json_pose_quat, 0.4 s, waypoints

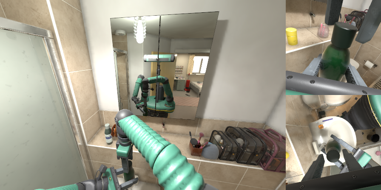R 457 14 1372, 0 0 -100, -95 32 0, 52. L 465 -4 1268, 38 -85 -37, -91 -41 -1, 57. Base. Camera 126 -12 1852, 93 -13 -35, -14 -99 0
{"right": {"position": [0.457, 0.014, 1.372], "rotation": [0.003, 0.583, -0.813, 0.001], "gripper": 0.052}, "left": {"position": [0.465, -0.004, 1.268], "rotation": [0.302, 0.694, -0.454, 0.470], "gripper": 0.057}, "base": [0.000, 0.000, 0.000]}

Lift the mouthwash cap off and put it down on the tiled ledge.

{"right": {"position": [0.457, 0.015, 1.361], "rotation": [-0.003, 0.583, -0.813, 0.000]}, "left": {"position": [0.464, -0.004, 1.268], "gripper": 0.047}}
